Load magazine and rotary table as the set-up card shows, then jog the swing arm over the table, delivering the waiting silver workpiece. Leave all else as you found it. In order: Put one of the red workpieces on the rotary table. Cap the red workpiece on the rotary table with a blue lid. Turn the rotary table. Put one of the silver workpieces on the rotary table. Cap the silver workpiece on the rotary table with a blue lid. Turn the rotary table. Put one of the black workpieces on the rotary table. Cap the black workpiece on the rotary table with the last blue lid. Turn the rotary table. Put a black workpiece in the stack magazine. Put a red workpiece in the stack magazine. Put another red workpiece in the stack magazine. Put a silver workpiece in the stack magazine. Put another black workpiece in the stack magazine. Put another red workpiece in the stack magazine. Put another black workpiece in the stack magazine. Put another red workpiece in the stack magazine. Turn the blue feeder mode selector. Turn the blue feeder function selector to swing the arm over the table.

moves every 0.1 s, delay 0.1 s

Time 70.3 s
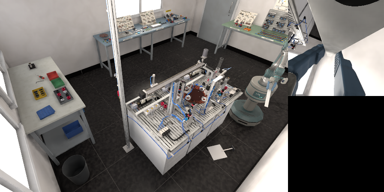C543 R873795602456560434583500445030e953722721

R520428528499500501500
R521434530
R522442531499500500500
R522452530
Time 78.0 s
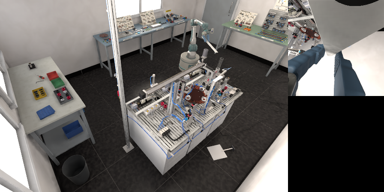C543 R733748805517559421598500520030e702729947

B496445540
B497449536
R501499500 B497455531
B497462526
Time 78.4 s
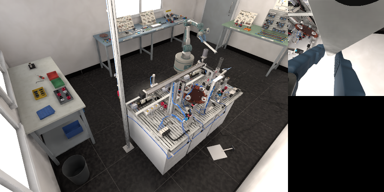C543 R723748804526559423595500532030e677729942

B498470522
B499477517
B499485511
B499492505
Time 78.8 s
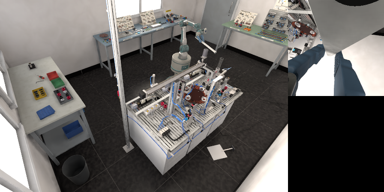C543 R718748803531559425593499537030e665729939

B500495502
B502491503
B504482507
B506472510
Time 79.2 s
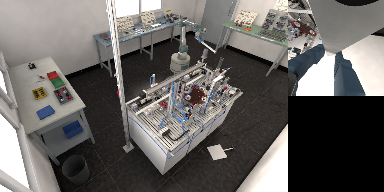C543 R717748802531559425592500538030e660729936

B508463513
B509455515
B510449518
B512444520
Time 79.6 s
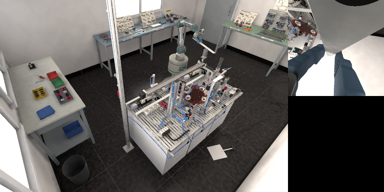C543 R706748794534559427591500542030e643729925

B514439522
B514435523
B514433523
B514433523
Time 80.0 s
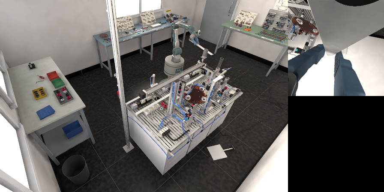C543 R691748780539559429588500548030e619729906

B515434523
B514435523
B513438522
B512443520
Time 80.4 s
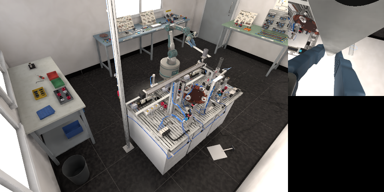C543 R676748765544559432584500554030e596729886

B511448518
B510455516
B508462513
B506471510
